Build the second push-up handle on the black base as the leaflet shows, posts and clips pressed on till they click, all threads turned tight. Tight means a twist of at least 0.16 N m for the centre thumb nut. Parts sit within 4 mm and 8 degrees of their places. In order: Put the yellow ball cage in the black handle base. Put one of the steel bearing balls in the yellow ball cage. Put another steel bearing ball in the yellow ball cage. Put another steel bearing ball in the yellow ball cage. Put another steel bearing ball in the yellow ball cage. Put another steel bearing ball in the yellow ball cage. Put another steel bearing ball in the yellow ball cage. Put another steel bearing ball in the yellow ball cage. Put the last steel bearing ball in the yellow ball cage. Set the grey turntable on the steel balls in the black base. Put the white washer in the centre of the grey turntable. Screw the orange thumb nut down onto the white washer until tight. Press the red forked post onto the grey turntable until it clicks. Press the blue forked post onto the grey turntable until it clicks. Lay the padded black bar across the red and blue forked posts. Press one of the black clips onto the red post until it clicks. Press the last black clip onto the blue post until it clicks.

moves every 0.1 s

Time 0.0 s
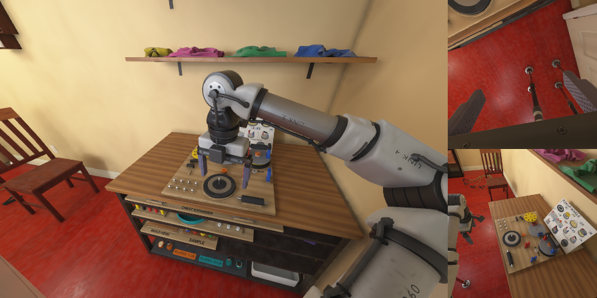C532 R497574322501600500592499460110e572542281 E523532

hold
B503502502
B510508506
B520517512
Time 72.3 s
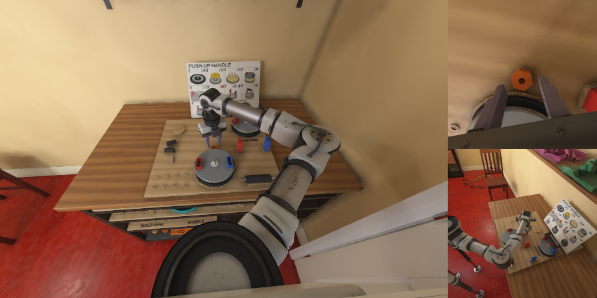C549 R484630367500600500590500543046e555572312 E496549

R500516499
R500520499
R500518500500501500500
R499511499
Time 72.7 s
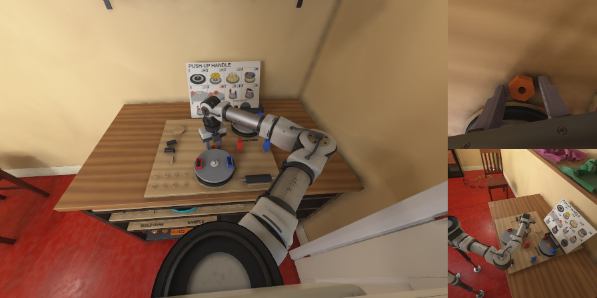C549 R484638367500600500591500542046e556576312 E496549

hold
R500500500
R501500500500500500460
R500500500500500500460
R500500500500500500460
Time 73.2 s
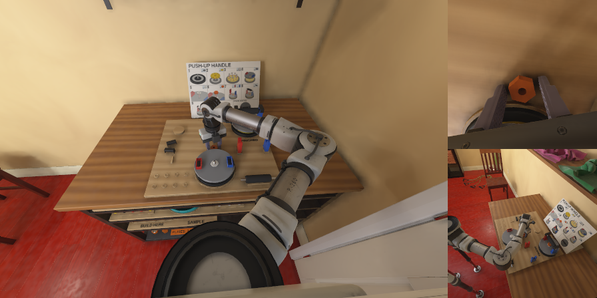C549 R484638367500600500591500542043e556576312 E496549

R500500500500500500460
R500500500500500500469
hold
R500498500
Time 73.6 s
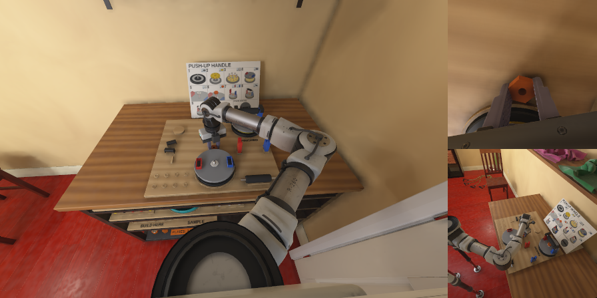C549 R484638367500600500591500542030e556576312 E496549

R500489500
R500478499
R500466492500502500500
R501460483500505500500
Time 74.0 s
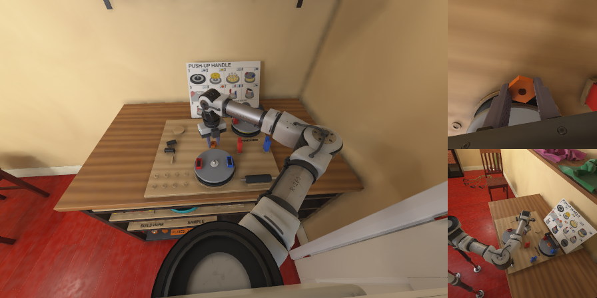C549 R484628365500600500592500540031e556572311 E496549

R503465470500511500500
R504475458500515500500
R504487452499517500500
R504496452499517500500
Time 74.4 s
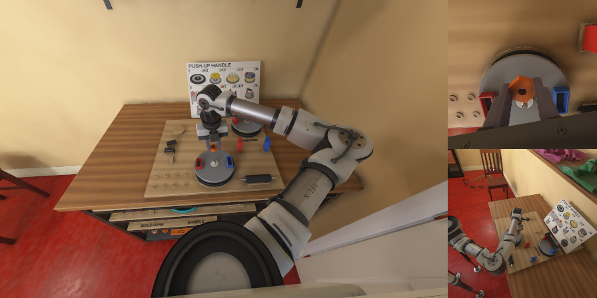C549 R486619347500600501598500519030e563565303 E496549

R503504461499514500500
R502509473499510500500
R501508486
hold
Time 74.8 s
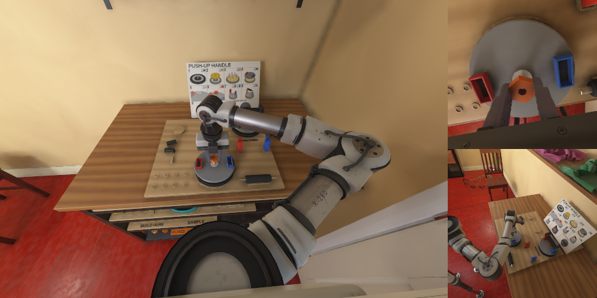C549 R487621337500600500600500508030e567564297 E496549

hold
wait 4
R500501500
R500502500
R500504500
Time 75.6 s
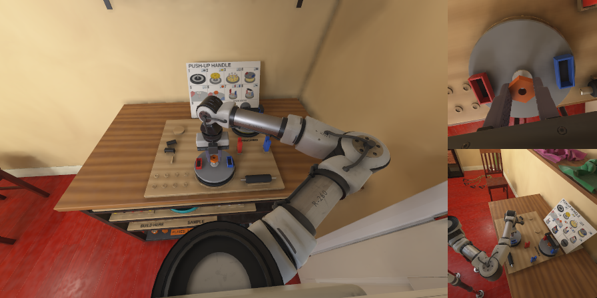C549 R487622337500600500600500508030e567565297 E496549

R500505500e500506501
R500505500
R500504500
R500504500
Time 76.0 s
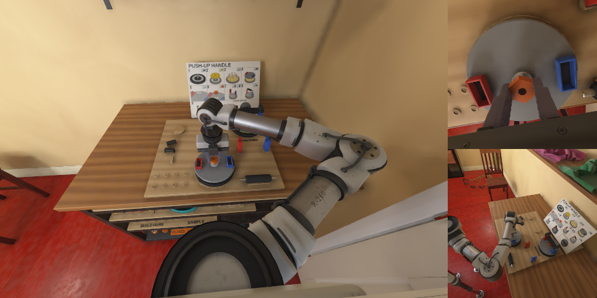C549 R487623337500600500600500508030e568567297 E496549

R500505500
R500504500
hold
R500500500
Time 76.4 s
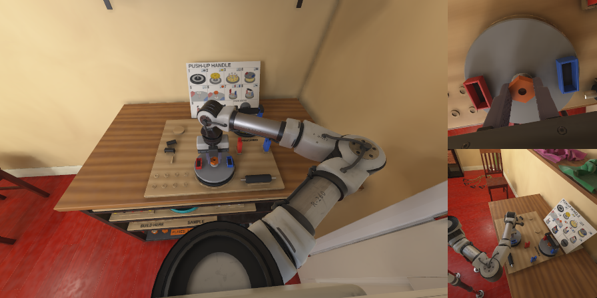C549 R487625337500600500600500508030e568567298 E496549

hold
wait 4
R500500501500525500500
R500499501500550500500
R500499501500560500500
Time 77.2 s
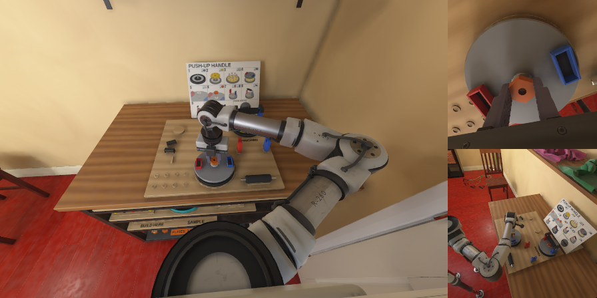C549 R487625337500600500596500473030e568566297 E496549

R500499501500561500500
R500499501500562500500
R500499501500562500500
R500499501500562500500
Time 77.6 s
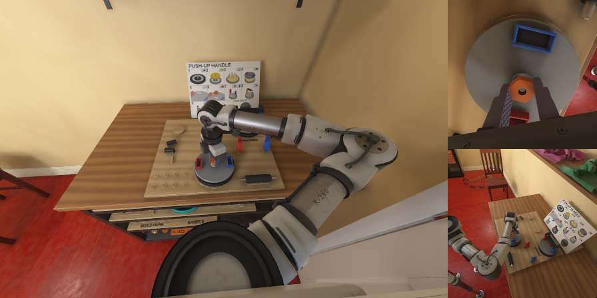C549 R487625337500600500540500408030e567560296 E496549

R500499501500562500500
R500499501500562500500e497488499
R500499501500562500500
R500499501500562500500
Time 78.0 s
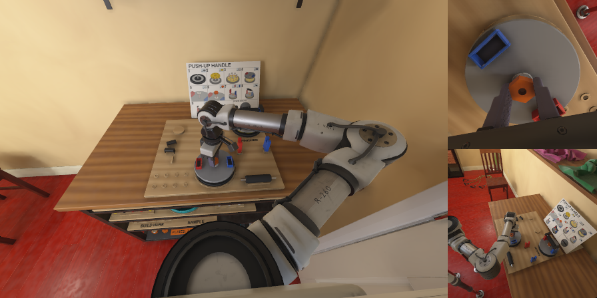C549 R487625337500600500453500412030e566555296 E496549

R500499501500562500500
R500499501500562500500
R500499501500562500500e496486498
R500499501500562500500e500501500
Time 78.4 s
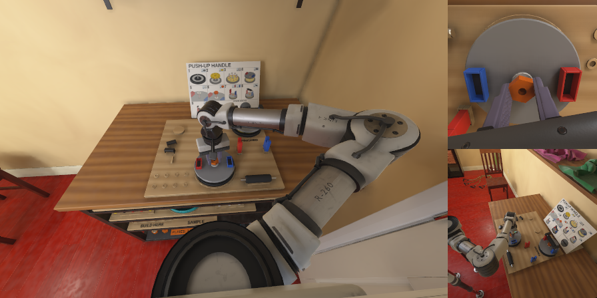C549 R487625337500600500402500481030e565549295 E496549

R500499501500562500500e501504501
R500499501500562500500
R500499501500561500500e501503501
R500499501500561501500
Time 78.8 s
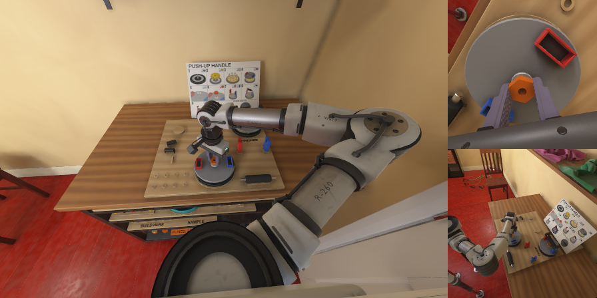C549 R487625337500600500424500565030e565550295 E496549

R500499501500560501500
R500499501500554500500e496487498
R499498501500545501500
R499498501500534501500
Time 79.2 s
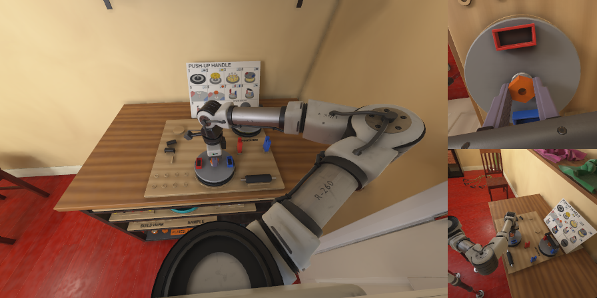C549 R487625337500600500492500600030e564546294 E496549

R499498501500524500500
R500498500500515501500
R500498500501509501512
R500498500500505500500
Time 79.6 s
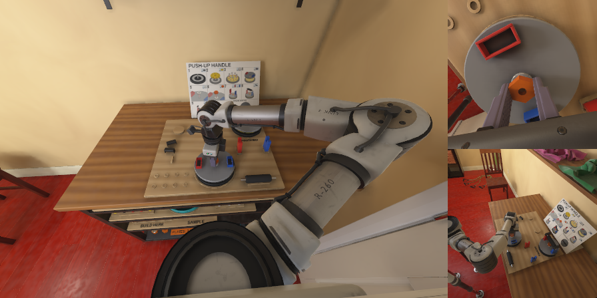C549 R487625337500600500518500598030e563543294 E496549

hold
hold
R500499500
hold
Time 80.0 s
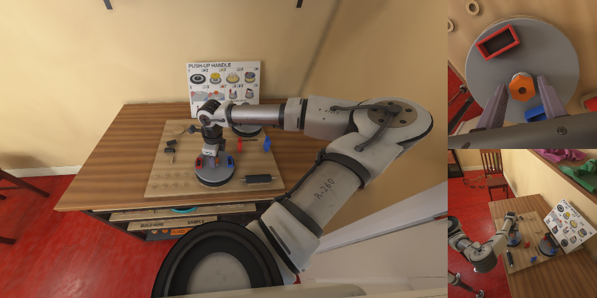C549 R487625337500600500519500598042e562543294 E496549

R500501500500496500500
R500500500500475500500
R500500499500452500500
R500500500500441500500
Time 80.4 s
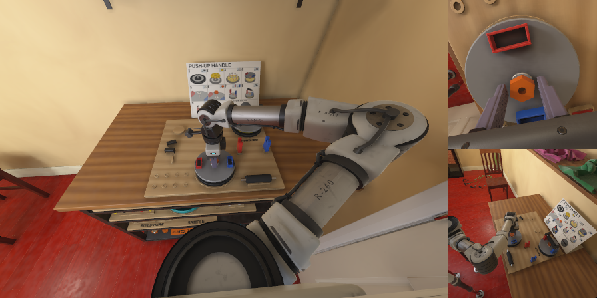C549 R487625337500600500484500599042e564546294 E496549

R500501500500439500500e507520503
R500501500500438500500
R500500500500438500500
R500500500500439500500
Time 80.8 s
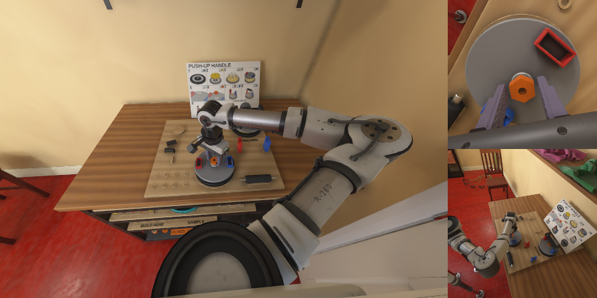C549 R487625337500600500413500549042e566553296 E496549

R500500499500439500500
R500500500500438500500
R500500500500438500500
R499500500500439500500
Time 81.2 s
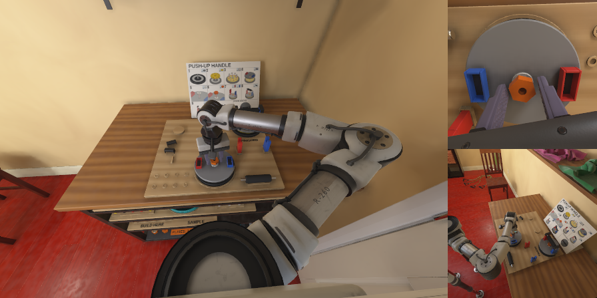C549 R487625337500600500407500463042e567559296 E496549

R500500500500439500500e502516502
R500500500500438500500
R500501500500438500500
R500500499500439500500
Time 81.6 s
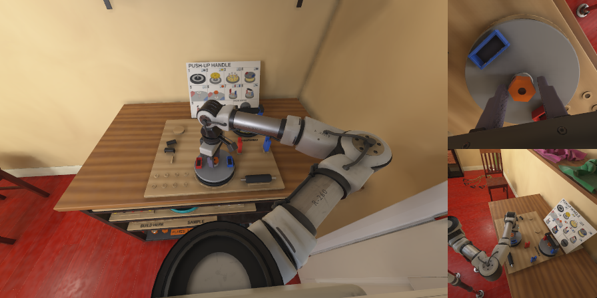C549 R487625337500600500471500404042e567564297 E496549

R500500499500439500500
R500500500500438500500
R500500500500438500500
R500500500500439500500
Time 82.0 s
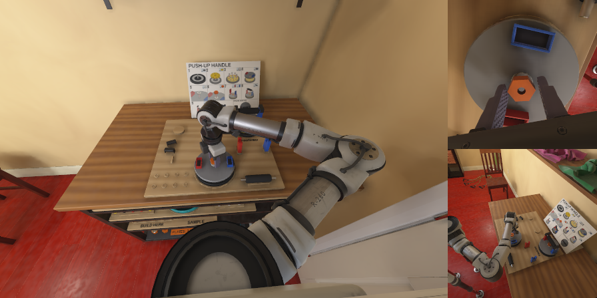C549 R487625337500600501557500418042e568568297 E496549

R500501500499439500500
R500501500499438500500
R500500500500440500500
R500500500500447501500
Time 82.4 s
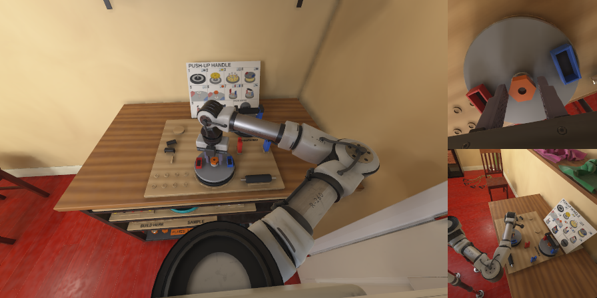C549 R487625337500600500600500492042e568571298 E496549

R500500500500457500460
R500500500500475500460
R500500500500491500460
R500500500500499500466
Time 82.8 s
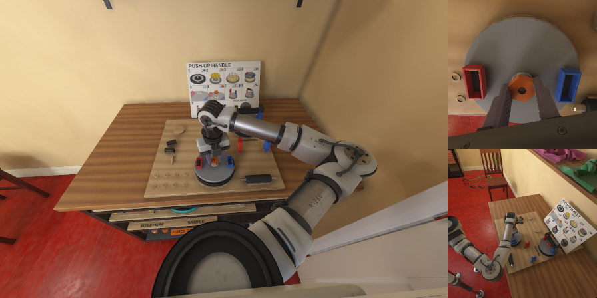C549 R487625337500600500595500533031e568573298 E496549

R500500500500500500500
hold
R499500500500504500500
R499500500500525500500e499500501
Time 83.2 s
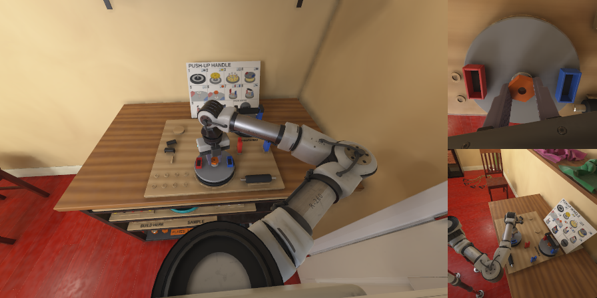C549 R487625337500600500595500531030e568573298 E496549

R499500500500548500500
R500500500500559500500
R500500500500561500500
R500500500500562500500
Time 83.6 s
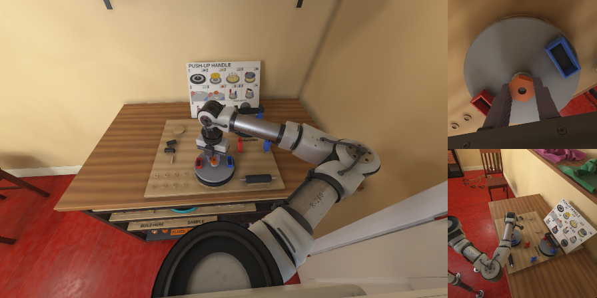C549 R487625337500600500590500456030e568570298 E496549

R500500500500562500500
R500500500500562499500e500494500
R501500500500562500500
R501500500500561500500
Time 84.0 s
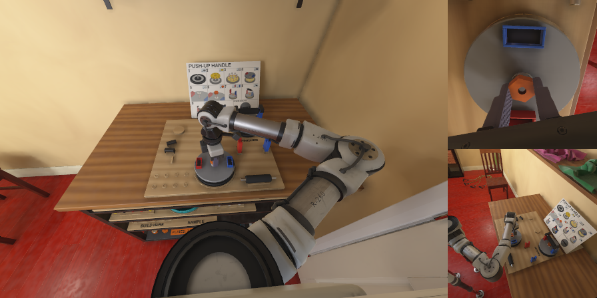C549 R487625337499600501521501402030e568568297 E496549

R501500499499561499500
R501499499499562500500
R501499499499562500500
R501499499499561500500
